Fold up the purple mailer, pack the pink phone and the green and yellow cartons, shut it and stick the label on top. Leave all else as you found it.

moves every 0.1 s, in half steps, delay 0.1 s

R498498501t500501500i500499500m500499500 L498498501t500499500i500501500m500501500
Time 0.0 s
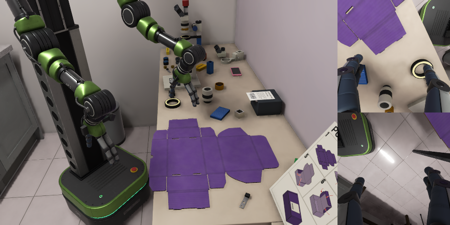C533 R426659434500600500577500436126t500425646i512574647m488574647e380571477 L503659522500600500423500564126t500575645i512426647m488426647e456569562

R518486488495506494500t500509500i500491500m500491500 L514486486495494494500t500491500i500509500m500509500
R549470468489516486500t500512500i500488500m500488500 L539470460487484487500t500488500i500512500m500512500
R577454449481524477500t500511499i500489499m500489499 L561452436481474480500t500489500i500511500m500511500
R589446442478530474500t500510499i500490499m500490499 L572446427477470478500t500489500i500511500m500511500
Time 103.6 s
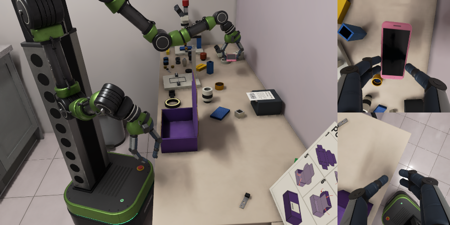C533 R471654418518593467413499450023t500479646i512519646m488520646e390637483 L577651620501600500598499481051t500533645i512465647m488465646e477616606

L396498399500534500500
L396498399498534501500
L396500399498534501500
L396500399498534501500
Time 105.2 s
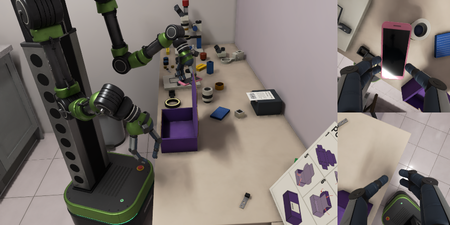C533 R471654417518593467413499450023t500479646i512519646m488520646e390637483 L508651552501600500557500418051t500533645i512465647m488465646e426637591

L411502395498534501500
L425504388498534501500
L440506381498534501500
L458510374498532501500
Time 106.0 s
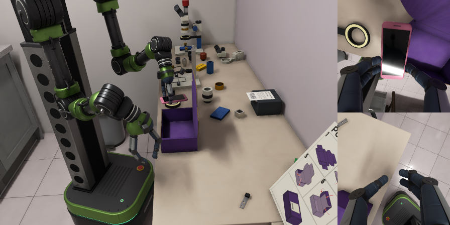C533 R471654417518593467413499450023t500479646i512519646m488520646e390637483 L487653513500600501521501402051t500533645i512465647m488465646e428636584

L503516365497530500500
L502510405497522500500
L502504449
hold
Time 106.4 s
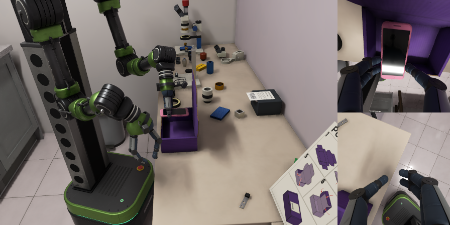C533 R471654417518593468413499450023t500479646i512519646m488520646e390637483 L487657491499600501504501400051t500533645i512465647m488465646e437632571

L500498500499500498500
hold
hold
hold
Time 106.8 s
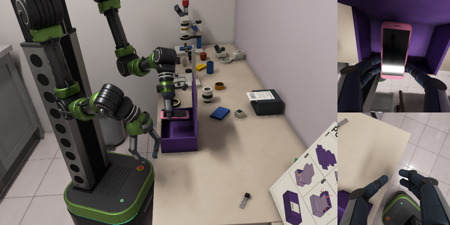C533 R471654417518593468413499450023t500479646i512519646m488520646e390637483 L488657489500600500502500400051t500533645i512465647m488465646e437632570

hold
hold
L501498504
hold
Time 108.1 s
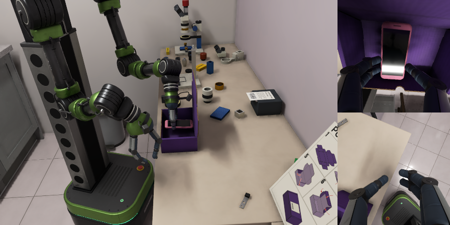C533 R471654417518593468413499450023t500479646i512519646m488520646e390637483 L491671489499600500500500400051t500533645i512465647m488465646e437632571

L498528501t500501500i500499500m500499500
L498506501500500500500t500502500i500498500m500498500
Lt500503500i500497500m500497500
Lt500504500i500496500m500496500
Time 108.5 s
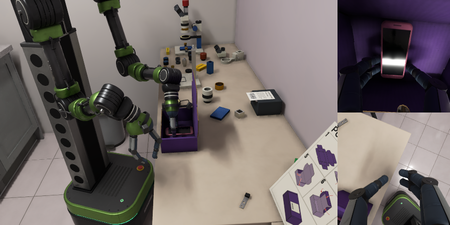C533 R471654417518593468413499450023t500479646i512519646m488520646e390637483 L491679489500600500500500400055t500536645i512463647m488463647e436633572

Lt500505500
hold
hold
hold
hold
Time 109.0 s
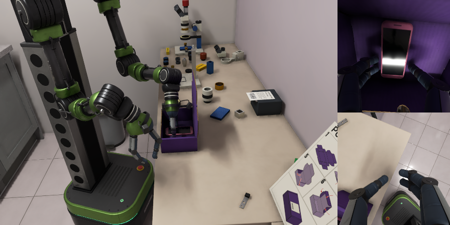C533 R471654417518593468413499450023t500479646i512519646m488520646e390637483 L491679489500600500500500400064t500541645i512460647m488460647e436633572

hold
L496454501500500487500
L491410502500500474500
L489384509499500467500
L491394523499498467500t500503500i500497500m500497500
L500414544501494470500
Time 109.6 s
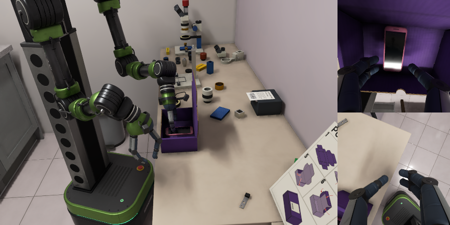C533 R471654417518593468413499450023t500479646i512519646m488520646e390637483 L491668489511599500500500400064t500541645i512460647m488460647e434634573

L508432563501490473500i500498500m500498500
L519450588502486475500
L525466609502484477500
L529480624503482479500
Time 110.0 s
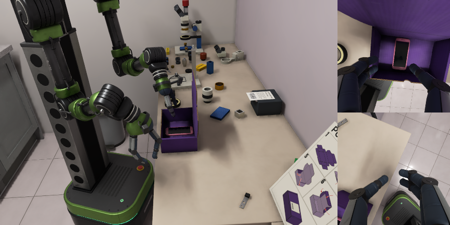C533 R471654417518593468413500450023t500479646i512519646m488520646e390637483 L492655498527596501504500400069t500543645i512458647m488458647e429635579

L533486631505482481500
L534490633505482481500
L536490631503482482500
L540490627503480482500
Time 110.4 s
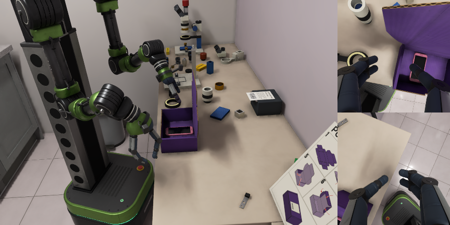C533 R471654417518593468413500450023t500479646i512519646m488520646e390637483 L498652519538592506514500401069t500544645i512458647m488458647e421637591

L548490624503480485500
L559492615503480487500
L571494608502480490500
L584496599502480496500
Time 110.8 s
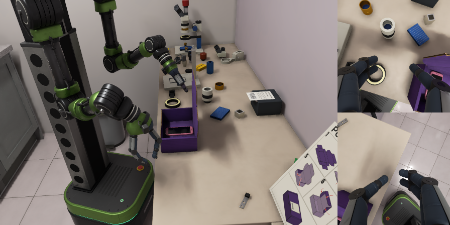C533 R471654417518593468413500450023t500479646i512519646m488520646e390637483 L506650541545589511525500403069t500544645i512458647m488458647e413637598

L596496592502480499500
L606498584500482500500
L610498580500482503500
L612498579498482504500
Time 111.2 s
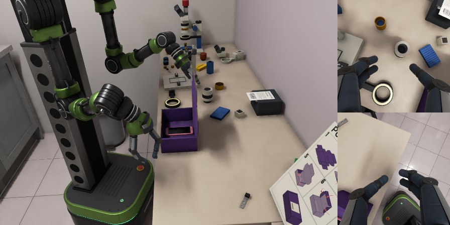C533 R471654417518593468413499450023t500479646i512519646m488520646e390637483 L521650557544588517536500407069t500544645i512458647m488458647e418637594

L612498579498480504500
L607498580498480504500
L602498582498480504500
L585498588497482505500
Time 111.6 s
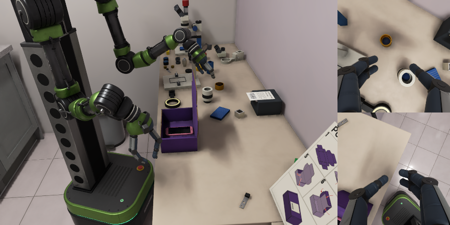C533 R471654417518593468413499450023t500479646i512519646m488520646e390637483 L540650570540589520546500411069t500544645i512458647m488458647e433636591

L566500599495482507500
L541502609492480509500
L519504617490480510500
L497504625489480512500
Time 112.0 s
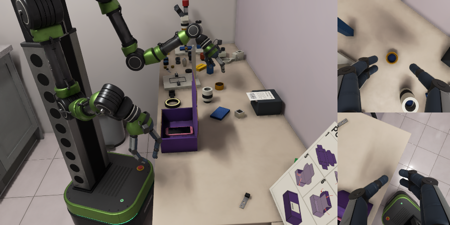C533 R471654417518593468413499450023t500479646i512519646m488520646e390637483 L553650586533592522556499417069t500544645i512458647m488458647e445633592

L480506630487482513500
L473506634486482514500
L469508635486482514500
L469508635486480514500
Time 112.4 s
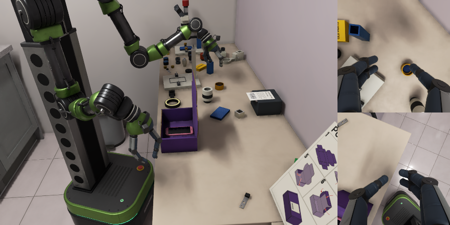C533 R471654418518593468413499450023t500479646i512519646m488520646e390637483 L551652607524595518565498424069t500544645i512458647m488458647e448632598

L466508635486480514500
L467506633486482514500
L466506635487482516500
L469506635487482516500
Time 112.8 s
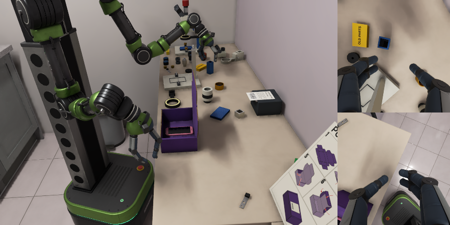C533 R471654418518593468413499450023t500479646i512519646m488520646e390637483 L546653630514598511573497432069t500544645i512458647m488458647e450631606

L467508636487482516500
L469508635486482514500
L468506628486482514500
L476502590
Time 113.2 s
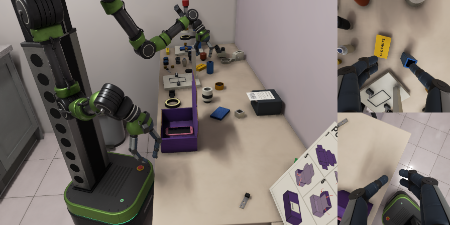C533 R471654418518593467413499450023t500479646i512519646m488520646e390637483 L540655653505600504580499440069t500544645i512458647m488458647e455627617

L487500547
hold
hold
hold
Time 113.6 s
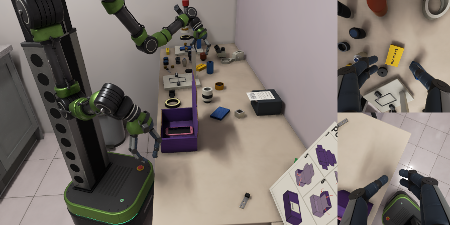C533 R471654418518593467413499450023t500479646i512519646m488520646e390637483 L538656664500600499583500444069t500544645i512458647m488458647e457623624

L497498497500498500500
L497498500
hold
hold
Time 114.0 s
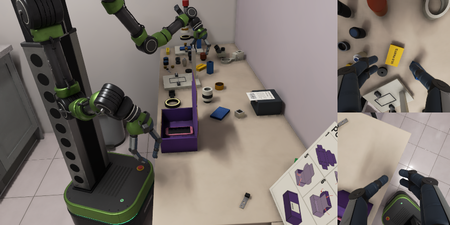C533 R471654418518593467413499450023t500479646i512519646m488520646e390637483 L537656664500600500583500445069t500544645i512458647m488458647e457624623

hold
hold
L497498497
L496498495
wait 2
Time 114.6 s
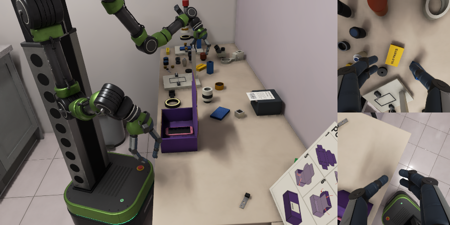C533 R471654418518593467413499450023t500479646i512519646m488520646e390637483 L537656664500600500584500445069t500544645i512458647m488458647e457624623

hold
L498522494500516500500t500499500m500501500
L495550488500530500500i500501500
L494584487500536500500
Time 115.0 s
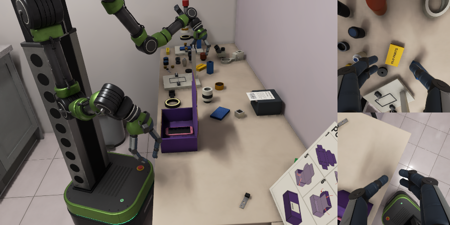C533 R471654418518593467413499450023t500479646i512519646m488520646e390637483 L537657663500600500581500442068t500543645i512458647m488458647e457624623

L494602487500530500500
L495602491500520500500
L496588495
L499556498
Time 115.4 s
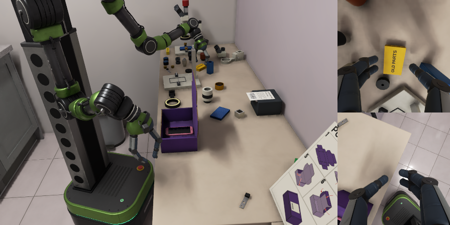C533 R471654418518593467413499450023t500479646i512519646m488520646e390637483 L537674661499600499570500429067t500543645i512458647m488458647e456624622

hold
hold
L497498500t500496500i500504500m500504500
Lt500495500i500505500m500505500
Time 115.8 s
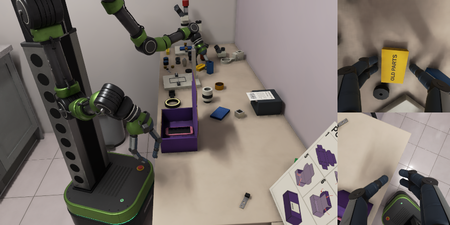C533 R471654418518593467413499450023t500479646i512519646m488520646e390637483 L537679662500600500570500428067t500543645i512459647m488459647e456624622

Lt500495500i500505500m500505500
Lt500495500i500505500m500505500
Lt500495500i500505500m500505500
Lt500495500i500505500m500505500
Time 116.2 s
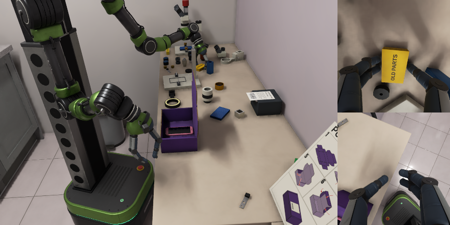C533 R471654418518593467413499450023t500479646i512519646m488520646e390637483 L537679662500600500570500428055t500537645i512464647m488464647e456625622

Lt500495500i500505500m500505500
Lt500495500i500505500m500505500
Lt500499500i500501500m500501500
Lt500496499i500503499m500503499
Lt500493499i500506499m500505499
Lt500491498i500507498m500507498
hold
Lt500491498i500508499m500508499
Li500507499m500507499
hold
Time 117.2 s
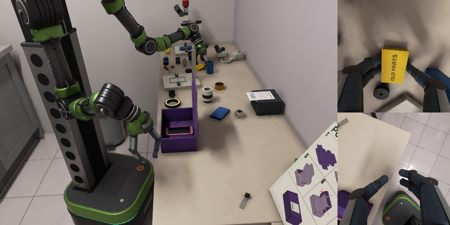C533 R471654418518593467413499450023t500479646i512519646m488520646e390637483 L537679662500600500570500428046t500532645i512469646m488469646e456625622

hold
L499454498
L499410498
L501378494502500499500
L503380487502502499500
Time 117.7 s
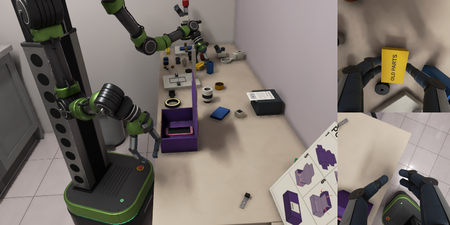C533 R471654418518593467413499450023t500479646i512519646m488520646e390637483 L537674662500600500570500428046t500532645i512469647m488469646e456624622

L508396472502504496500
L517416455503506495500
L525440430505510493500
L534460409506512492500
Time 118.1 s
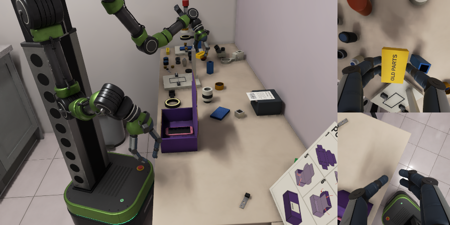C533 R471654418518593467413499450023t500479646i512519646m488520646e390637483 L538655658502600501569499427046t500532645i512469647m488469646e458624622

L540476392507516489500
L545486382508518488500
L547492375509518485500
L549496374509518485500
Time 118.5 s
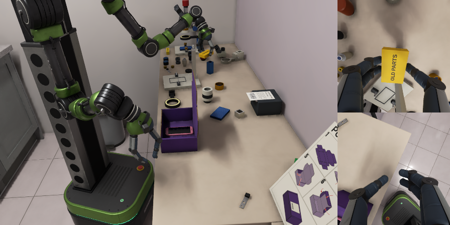C533 R471654418518593467413499450023t500479646i512519646m488520646e390637483 L545650642508600505562499422046t500532645i512469647m488469646e459625615

L547496375510518484500
L543496376509518485500
L530498382509518485500
L512496389509518485500
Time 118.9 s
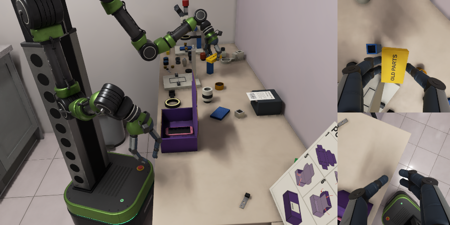C533 R471654418518593467413499450023t500479646i512519646m488520646e390637483 L554650621517598510554499416046t500532645i512469647m488469646e459627606

L485498401509518485500
L460500411507518484500
L429500424507518484500
L404502434506518482500
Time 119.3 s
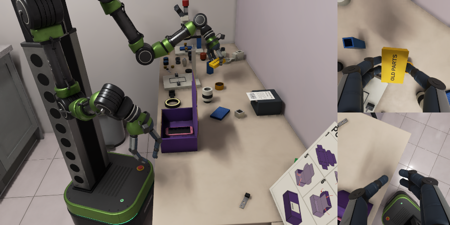C533 R471654418518593467413499450023t500479646i512519646m488520646e390637483 L554650603526596513544500410046t500532645i512469647m488469646e453630599

L386502441504518483500
L377502446504520483500
L374502448506520485500
L371502451506518485500
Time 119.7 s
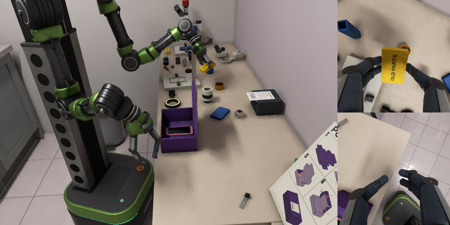C533 R471654418518593467413499450023t500479646i512519646m488520646e390637483 L537650592537592513534499406046t500532645i512469647m488469646e433636595

L373504450506518485500
L378504453504518486500
L414502468
hold
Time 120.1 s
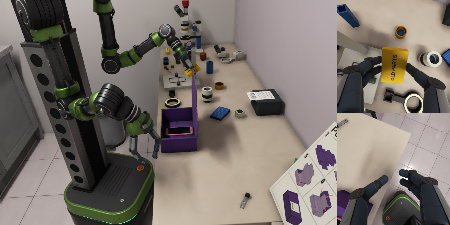C533 R471654417518593467413499450023t500479646i512519646m488520646e390637483 L516650583547588511524500403046t500532645i512469647m488469646e407636594

hold
L500500500500500500500
L500500500
hold
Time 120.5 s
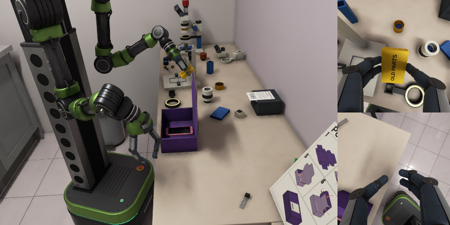C533 R471654417518593468413499450023t500479646i512519646m488520646e390637483 L511651581549587510521500402046t500532645i512469647m488469646e400635594

hold
hold
hold
L498502501
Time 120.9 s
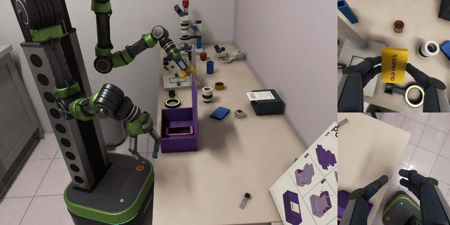C533 R471654417518593467413499450023t500479646i512519646m488520646e390637483 L511651581549587511521500402046t500532645i512469647m488469646e400635594

hold
hold
hold
B500499501
B501492509
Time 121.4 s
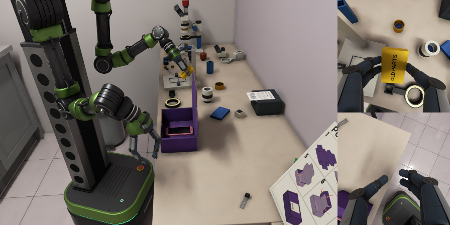C533 R471654417518593468413499450023t500479646i512519646m488520646e390637483 L511651581549587511521500402046t500532645i512469647m488469646e400635594

L498498501 B503480523
B506466540
B508455554
B510446564
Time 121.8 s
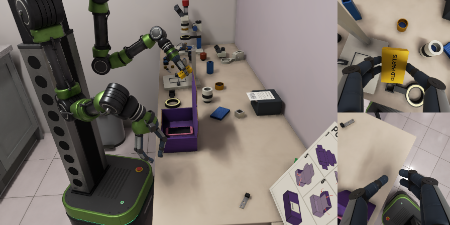C533 R478653417520593468417499445023t500479646i512519646m488520646e393637476 L507651583548587513527499404046t500532645i512469647m488469646e396635588

B512440570
B513439572
B512443570
B510449562
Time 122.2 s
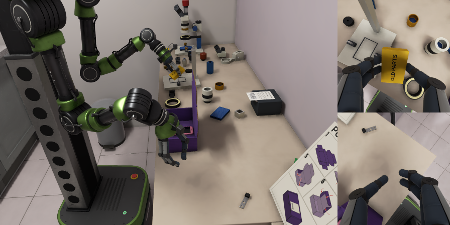C533 R499654412526593473429500430023t500479646i512519646m488520646e405637456 L496651581544587523545500411046t500532645i512469647m488469646e386635566

B508458551
B506470536
B503485519
B500492510
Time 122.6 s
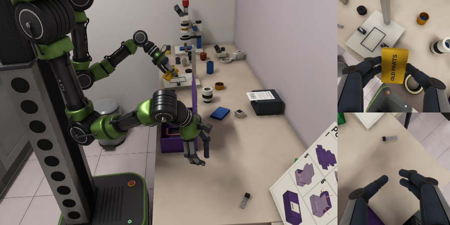C533 R517654413529593478440500420023t500479646i512519646m488520646e416637442 L488651579540587529558500419046t500532645i512469647m488469646e382635548

B496488516
B492474532
B490460549
B488449561
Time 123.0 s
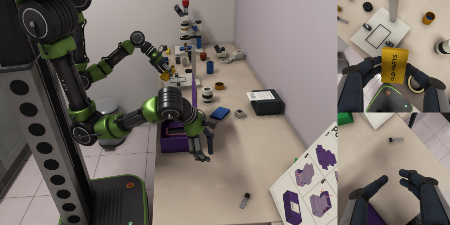C533 R521653417531593478445499417023t500479646i512519646m488520646e419637438 L483652581539587531563499422046t500532645i512469647m488469646e378635542

B487443569
B487440572
B488441572
B488446567
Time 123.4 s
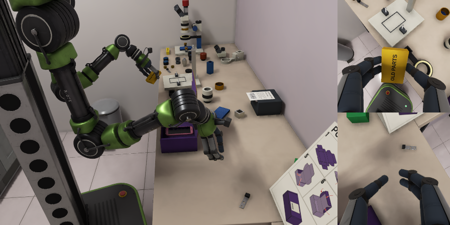C533 R531654419534593485461500408023t500479646i512519646m488520646e428637422 L464651573532587538576500435046t500532645i512469647m488469646e368635517

B489454558
B491464545
B494476529
B498490513
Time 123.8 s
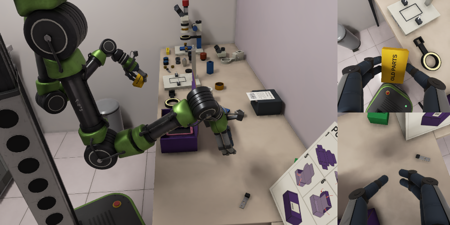C533 R541654425536593491477500403023t500479646i512519646m488520646e438637410 L448650565525587543586500449046t500532645i512469647m488469646e363635493

hold
hold
hold
hold
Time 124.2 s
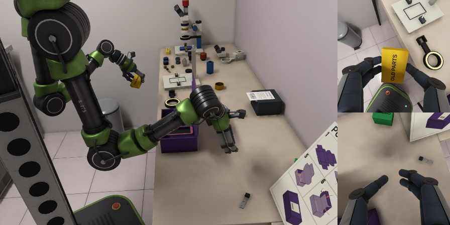C533 R542654427536593492480499402023t500479646i512519646m488520646e439637409 L446651565524587543587500451046t500532645i512469647m488469646e363635490

hold
hold
hold
hold
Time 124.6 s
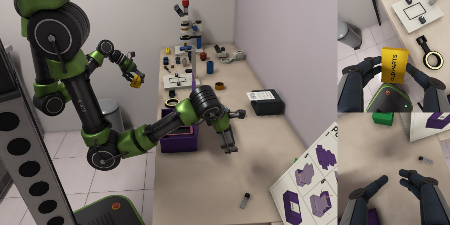C533 R542654426536593492480500402023t500479646i512519646m488520646e439637409 L446651564524587544587500451046t500532645i512469647m488469646e363635490

L520498465493502504500
L544498427488502507500
L562496397482504510500
L569498389482504510500
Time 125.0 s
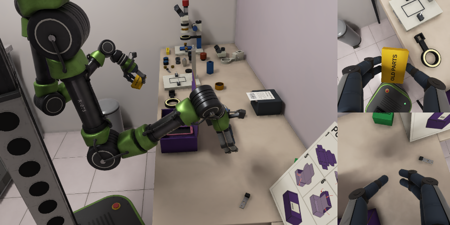C533 R542654426536593492480499402023t500479646i512519646m488520646e439637409 L449651560523588541587500451046t500532645i512469647m488469646e362635492

L569498389480504511500
L569498389480504511500
L567498390480504511500
L567502390480504511500
